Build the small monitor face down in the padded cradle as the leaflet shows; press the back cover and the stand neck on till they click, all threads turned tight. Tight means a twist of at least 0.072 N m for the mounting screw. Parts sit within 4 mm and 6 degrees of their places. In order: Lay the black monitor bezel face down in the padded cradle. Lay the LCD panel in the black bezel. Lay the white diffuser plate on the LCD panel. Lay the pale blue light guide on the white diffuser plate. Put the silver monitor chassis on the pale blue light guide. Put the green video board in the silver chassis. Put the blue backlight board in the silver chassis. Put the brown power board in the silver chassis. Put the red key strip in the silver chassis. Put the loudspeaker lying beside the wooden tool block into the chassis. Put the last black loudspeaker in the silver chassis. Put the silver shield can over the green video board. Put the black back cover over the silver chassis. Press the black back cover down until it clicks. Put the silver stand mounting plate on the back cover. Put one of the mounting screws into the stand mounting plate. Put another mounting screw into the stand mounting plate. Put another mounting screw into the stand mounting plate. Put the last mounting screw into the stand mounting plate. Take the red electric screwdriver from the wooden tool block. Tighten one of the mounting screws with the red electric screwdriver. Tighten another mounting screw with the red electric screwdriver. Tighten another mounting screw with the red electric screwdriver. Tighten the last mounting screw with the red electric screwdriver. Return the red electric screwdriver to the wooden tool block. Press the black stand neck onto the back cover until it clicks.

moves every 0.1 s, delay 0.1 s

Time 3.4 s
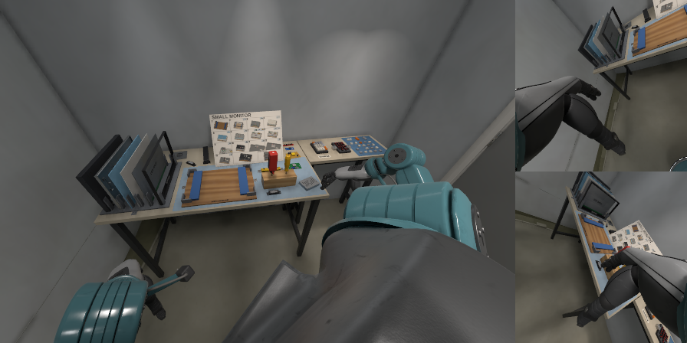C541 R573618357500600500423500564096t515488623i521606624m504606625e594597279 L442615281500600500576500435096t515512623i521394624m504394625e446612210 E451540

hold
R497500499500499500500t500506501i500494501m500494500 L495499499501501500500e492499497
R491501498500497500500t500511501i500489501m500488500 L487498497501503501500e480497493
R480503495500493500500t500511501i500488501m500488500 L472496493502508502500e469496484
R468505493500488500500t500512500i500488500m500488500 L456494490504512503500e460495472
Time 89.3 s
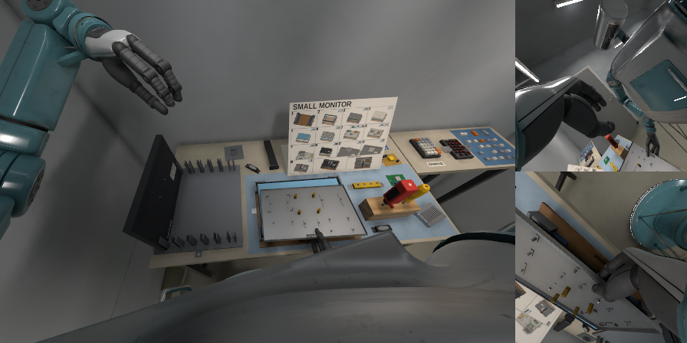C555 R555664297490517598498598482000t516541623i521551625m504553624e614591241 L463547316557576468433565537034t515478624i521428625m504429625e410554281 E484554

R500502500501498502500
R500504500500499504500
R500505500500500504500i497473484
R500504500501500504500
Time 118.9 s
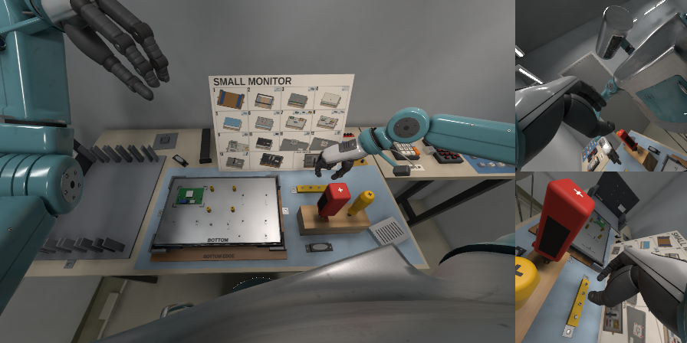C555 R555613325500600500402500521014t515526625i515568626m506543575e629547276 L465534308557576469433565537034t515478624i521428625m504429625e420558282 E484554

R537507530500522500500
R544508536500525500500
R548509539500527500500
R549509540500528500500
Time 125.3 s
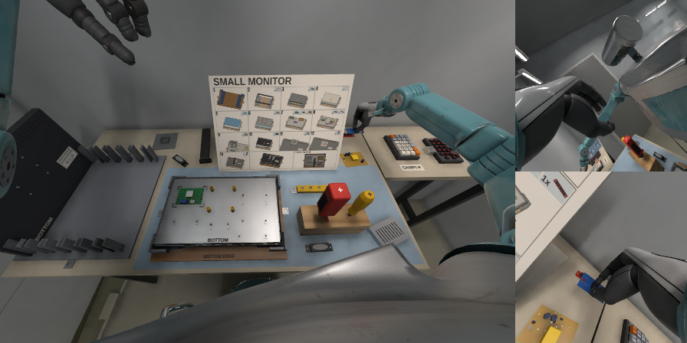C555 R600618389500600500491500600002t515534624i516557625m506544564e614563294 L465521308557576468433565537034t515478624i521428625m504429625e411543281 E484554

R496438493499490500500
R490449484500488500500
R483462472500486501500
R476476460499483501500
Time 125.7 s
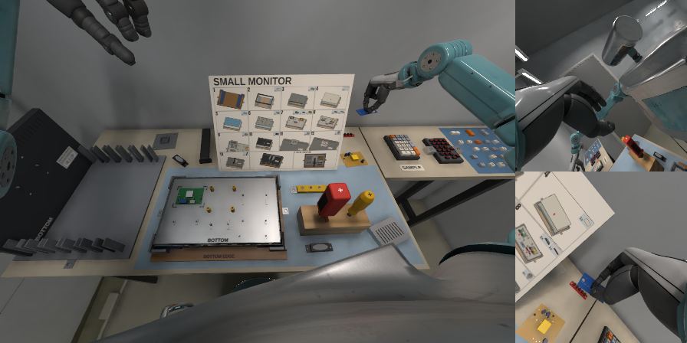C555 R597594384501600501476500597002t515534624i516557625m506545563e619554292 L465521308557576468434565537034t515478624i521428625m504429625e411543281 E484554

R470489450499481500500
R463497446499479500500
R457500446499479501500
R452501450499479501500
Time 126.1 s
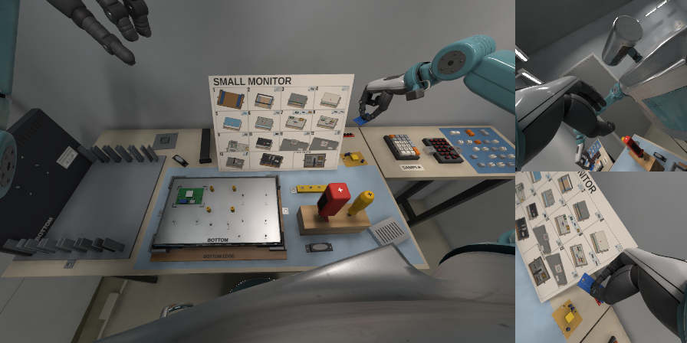C555 R584590363501600501450500587002t515534624i516557625m506545563e628545280 L465521308557576468434565537034t515478624i521428625m504429625e411543281 E484554

R447501454499479501500
R443501457499478501500
R441501459499478501500
R441501461499479501500e491517517
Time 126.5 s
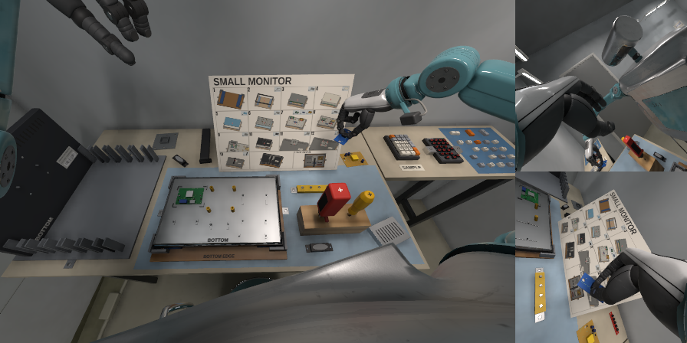C555 R562590344501600501426501568002t515534624i516557625m506545563e630541276 L465521308557576468433565537034t515478624i521428625m504429625e411543281 E484554

R440501461499479501500e486522523
R440500461499478501500e480526529
R441500461499478501500
R445500464499480501500
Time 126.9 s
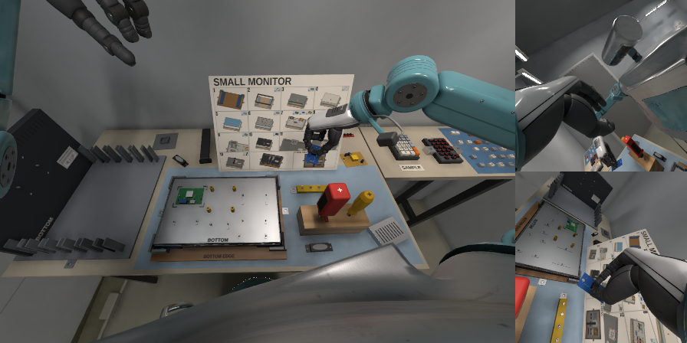C555 R537590327501600500409500542002t515534624i516557625m506545563e624550285 L465522308557576468433565537034t515478624i521428625m504429625e411543281 E484554

R450500467500483500500
R461500474500486500500
R474500483499490501500
R486500491499495501500
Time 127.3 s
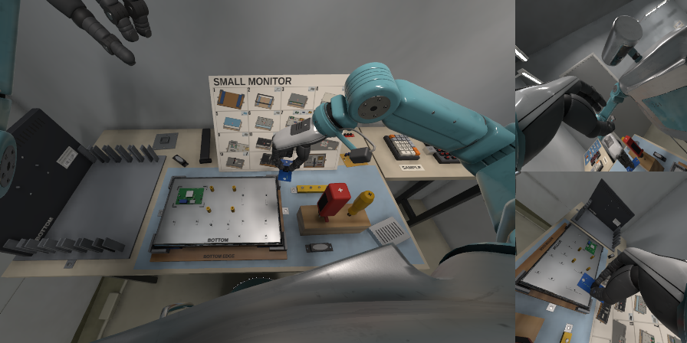C555 R518590315501600500402501519002t515534624i516557625m506545563e611561298 L465521308557576468433565537034t515478624i521428625m504429625e411543281 E484554

R495500496
hold
hold
B499501499
B493505492
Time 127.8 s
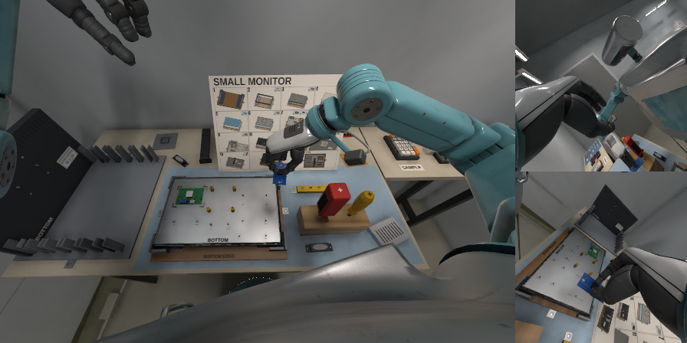C555 R516590313500600499401500517002t515534624i516557625m506545563e608563300 L465521308557576469433565537034t515478624i521428625m504429625e411543281 E484554

B482512480
B469520467
R500499497501500500500 B459526457
B454530451
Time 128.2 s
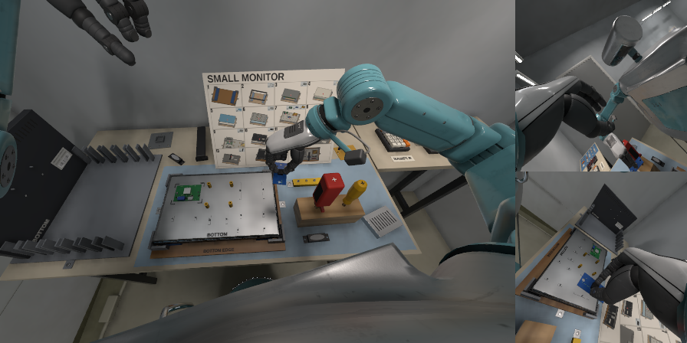C555 R516590313500600499401500517002t515534624i516557625m506545563e608563299 L465522308557576468434565537034t515478624i521428625m504429625e411543280 E484554

B454531450
R499500500 B457529454
Ri502490496 B465523462
B476516474
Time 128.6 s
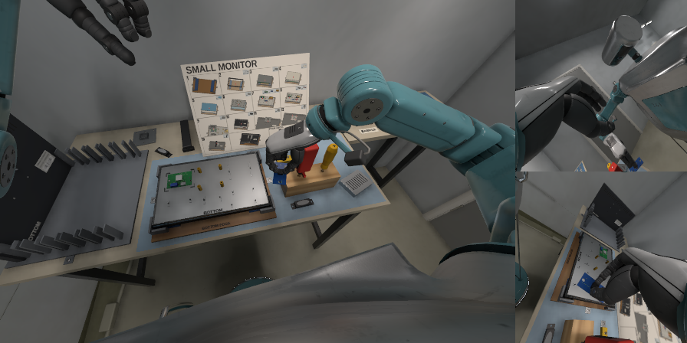C555 R516590313500600500401500517002t515534624i516557625m506545563e608563300 L465521308557576468433565537034t515478624i521428625m504429625e411543281 E484555

B489507487
hold
hold
hold
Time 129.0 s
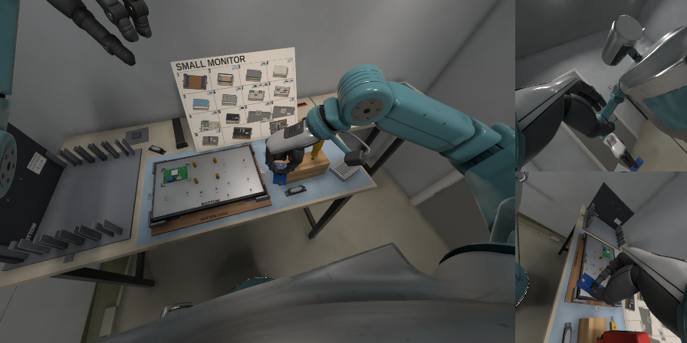C555 R516590313500600500401500517002t515533624i516557625m506545563e608563300 L465521308557576469433565537034t515478624i521428625m504429625e411543281 E484555

hold
hold
hold
R495503501500503500500
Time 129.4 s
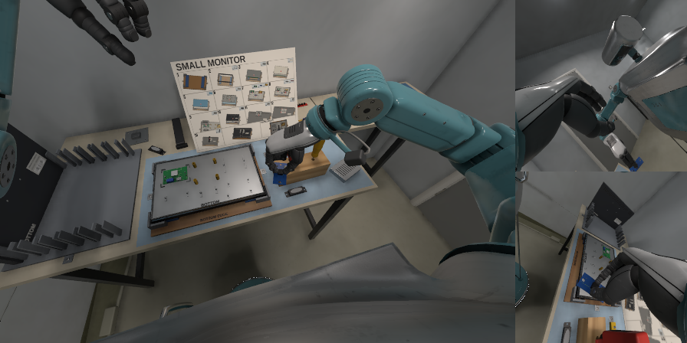C555 R516590313500600500401500517002t515533624i516557625m506545563e608563300 L465521308557576469433565537034t515478624i521428625m504429625e411543281 E484554

R488508502500507500500
R476515504500514500500
R465522507500521500500
R454528509500527500500
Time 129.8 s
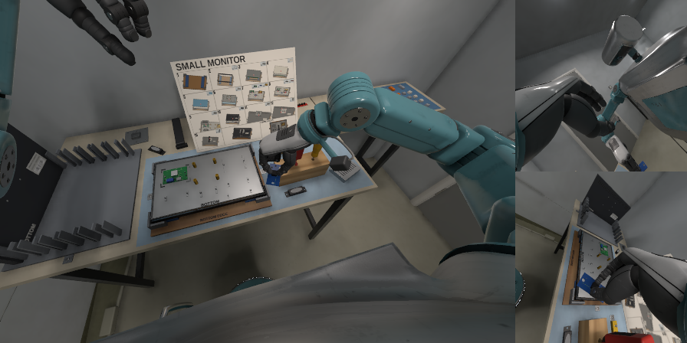C555 R511593314500600500404500527002t515533624i516557625m506545563e603566303 L465521308557576469433565537034t515478624i521428625m504429625e411543281 E484554

R447533510500531500500
R444535510501533500500
R444535510501533500500
R444535510501533500500
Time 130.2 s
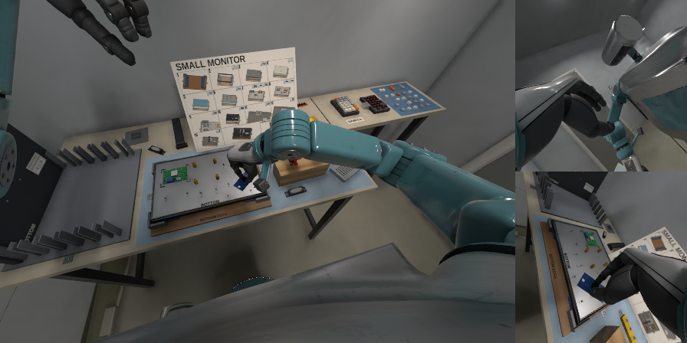C555 R490606318500600499423501564002t515533624i516557625m506545563e578580307 L465521308557576468433565537034t515478624i521428625m504429625e411543281 E484554

R444535510501533500500
R449534508502530500500
R457531507502526500500
R475525504501516500500
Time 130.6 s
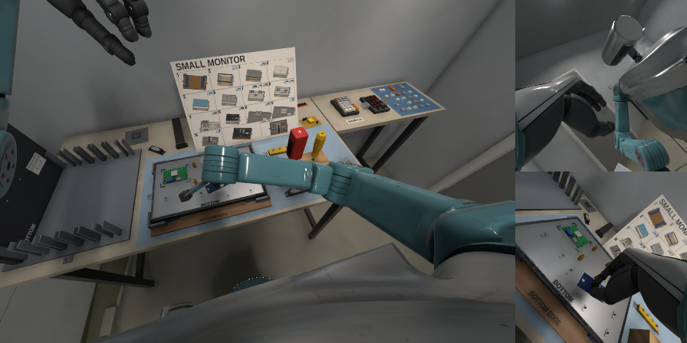C555 R467621322500600499460501592002t515533624i516557625m506545563e549589301 L465521308557576468433565537034t515478624i521428625m504429625e411543281 E484554

R491517502
R499509501
hold
hold
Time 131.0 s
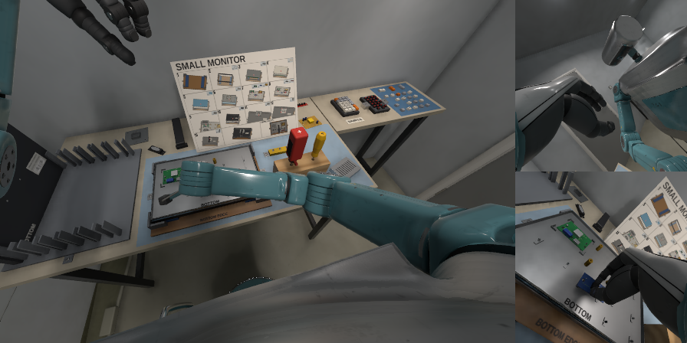C555 R461628323500600499473501596002t515533624i516557625m506545563e540591297 L465521308557576468433565537034t515478624i521428625m504429625e411543281 E484554

hold
R501503501499503502500e503500501
R502505503498504504500
R502507503498504504500
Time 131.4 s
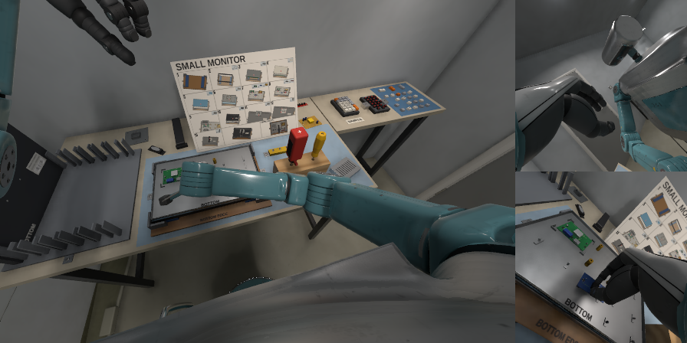C555 R461629323499600499474501597002t515533624i516557625m506545563e540591297 L465521308557576469433565537034t515478624i521428625m504429625e411543281 E484554

R501507502499503503500
R500506501
R500505500
hold
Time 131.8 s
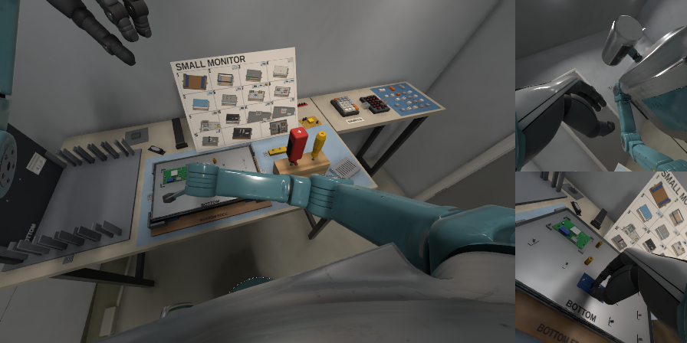C555 R461631324495600497479501598003t515533624i517557624m506545563e542592297 L465521308557576469433565537034t515478624i521428625m504429625e411543281 E484554

R500502500
hold
hold
Rt501506499i501495499 L497505497501494503500t500501500i500499500m500499500
R500501500t500501500i500499500 L494510493503487507500
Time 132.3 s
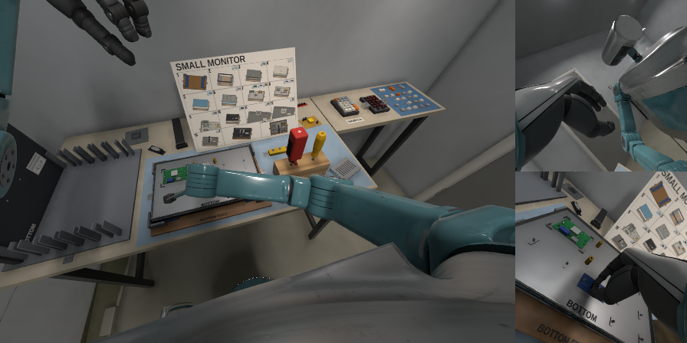C555 R461632324495600498479501598003t515533624i517557624m506545563e542592296 L465522308557576469433565537034t515478624i521428625m504429625e411543281 E484554

Rt500499500i500501500 L488516488504478512500
R500501500t500499500i500502500 L485522485504470517500
R500500500t500498500i500503500 L485525483503466519500
R500498500t500498500i500504500 L485526483501466520500
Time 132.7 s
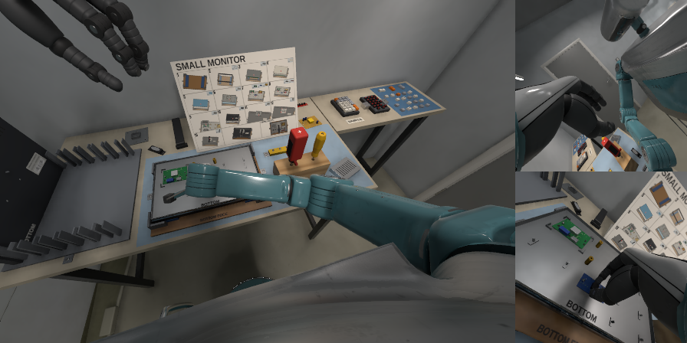C555 R461632324495600498479501598005t515531625i517558625m506545563e542592296 L460530303547588492413547512036t515478624i521428625m504428625e396548271 E484554

R500488500t500495499i499507500m500500502 L485527484499466520500
R503478499501499501500t500497500m500499507 L486527484496466520500e470485461
R521475495506491503500i499505501m500500506 L486527485494466519500
R542478491511483507500m500500503 L487525487492467517500
